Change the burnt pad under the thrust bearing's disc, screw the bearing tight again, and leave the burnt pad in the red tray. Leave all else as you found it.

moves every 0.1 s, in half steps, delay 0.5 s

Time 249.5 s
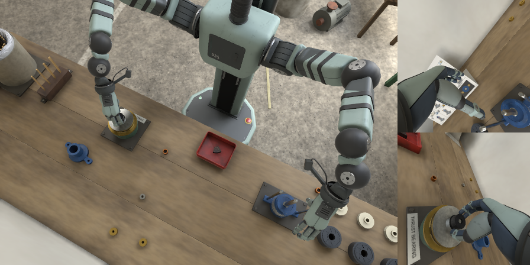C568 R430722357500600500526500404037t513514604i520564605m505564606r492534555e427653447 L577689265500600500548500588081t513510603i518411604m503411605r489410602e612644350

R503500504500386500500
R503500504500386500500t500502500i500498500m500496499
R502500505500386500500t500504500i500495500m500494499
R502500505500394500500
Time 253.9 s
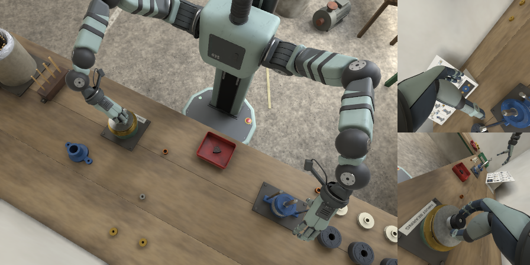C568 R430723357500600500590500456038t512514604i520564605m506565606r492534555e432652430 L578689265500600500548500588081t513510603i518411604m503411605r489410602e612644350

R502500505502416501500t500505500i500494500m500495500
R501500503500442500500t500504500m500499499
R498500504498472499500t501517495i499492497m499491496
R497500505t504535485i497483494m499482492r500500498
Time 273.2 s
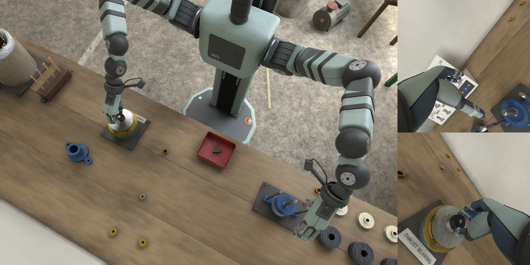C568 R430723357500600500462500407022t508522604i520556605m505556605r492535548e433645444 L578689265500600500548500588081t513510603i518411604m503411605r489410602e612644350

R504500502500518500500t514519495i497490497m500492498
R502498501500516500500t515516496i498491498m500493498
Rt514514497i498492498m500494498
Rt513512498i498493498m500495498
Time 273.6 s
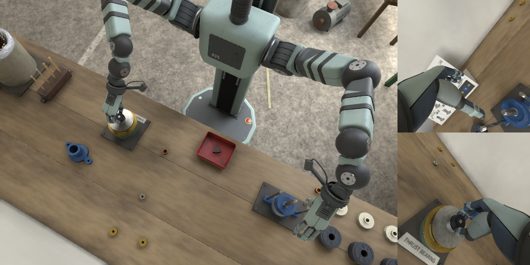C568 R430723357500600500451500413020t506523604i522555605m505556605r492536548e434644441 L578689265500600500548500588081t513510603i518411604m503411605r489410602e612644350

R504500502t512509498i498494498
Rt511509499i498495499m500496499
R503500504500500500500t506504500i499497500m500498500
R503498504500498500500t500501500i500499500m500499500
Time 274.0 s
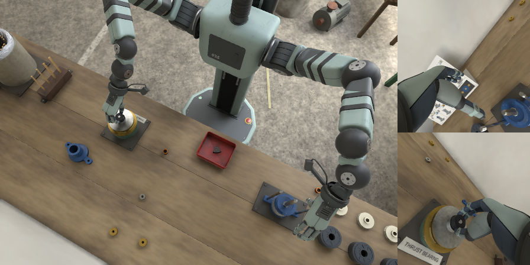C568 R430723357499600500442500418021t506522604i521555606m505556605r491536547e436642438 L578689265500600500548500588081t513510603i518411604m503411605r489410602e612644350

R501498503501496498500t500499500i500500499m500500499
R501500503501496498500m500500499
R501498503500496500500t501499500i500501500m500501500
R501498503500496500500t501499500i500501500m500501500
R501490503t501495500i500505500m500505500
R501476503500502500500t504493500i499508500m500509500r500499504
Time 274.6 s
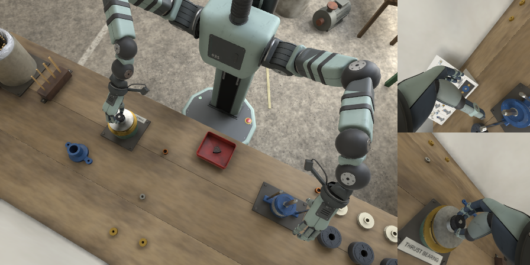C568 R430723357499600500443500418023t505521604i521556606m505557606r491536547e436642438 L578689265500600500548500588081t513510603i518411604m503411605r489410602e612644350

R496454507499504502500t505491500i499510500m500511500
R487434516500506500500t505494500m500506500r500499504
R469430531500506500500t504500501i499500500m500499500r501499504
R451440549500504500500t502499501i500501500m499500500r501499504
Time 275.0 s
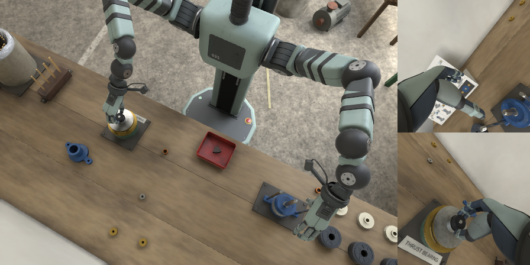C568 R431723357500600500445500416026t505519604i521558606m505559605r491536547e436643439 L578689265500600500548500588081t513510603i518411604m503411605r489410602e612644350

R439450559t502495500i500505500m500504500r500499504
R436456560t501491500i500509500m500509500
R446464549t501489500i500511500m500511500e485520548
R462474537t500491500i500509500e482524531
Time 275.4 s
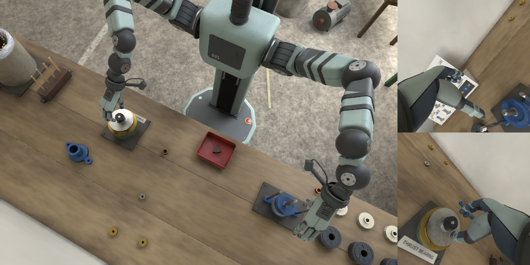C568 R429712359500600500443500418045t510511604i520568605m505569605r491535551e438639445 L578689265500600500548500588081t513510603i518411604m503411605r489410602e612644350

R479484523m500505500e486520515
hold
hold
R502498501
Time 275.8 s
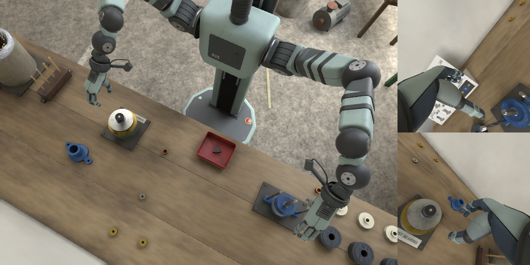C568 R418703369500600500442500419052t512507605i520572606m505572605r491534555e437640456 L578689265500600500548500588081t513510603i518411604m503411605r489410602e612644350

hold
hold
hold
hold
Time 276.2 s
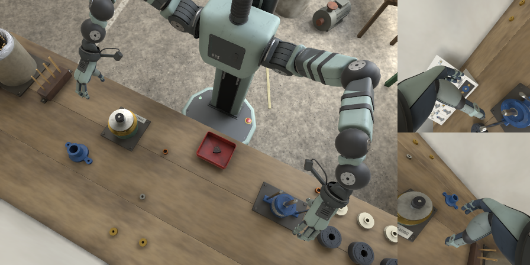C568 R413699374500600500442501419070t512498605i520581606m505581605r491534556e434644461 L578689265500600500548500588081t513510603i518411604m503411605r489410602e612644350

hold
hold
hold
hold
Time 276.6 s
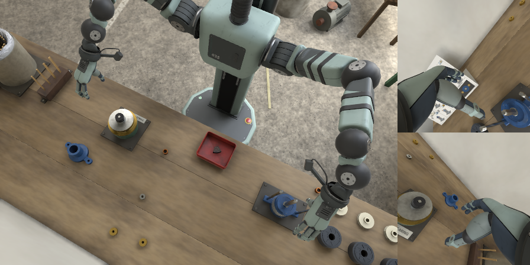C568 R413699374500600501442501419070t512498605i520581606m505581605r491534556e434644461 L578689265500600500548500588081t513510603i518411604m503411605r489410602e612644350

hold
hold
hold
hold
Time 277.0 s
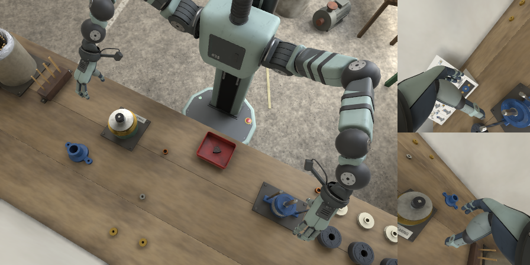C568 R413699374500600501442501419070t512498605i520581606m505581605r491534556e434644461 L578689265500600500548500588081t513510603i518411604m503411605r489410602e612644350

hold
hold
hold
hold
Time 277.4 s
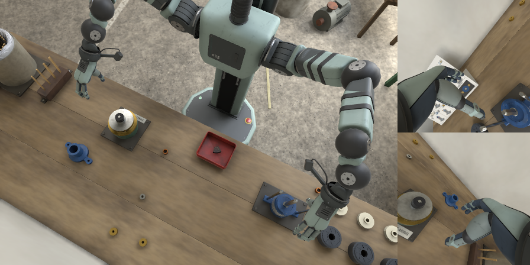C568 R413699374500600501442501419070t512498605i520581606m505581605r491534556e434644461 L578689265500600500548500588081t513510603i518411604m503411605r489410602e612644350

done
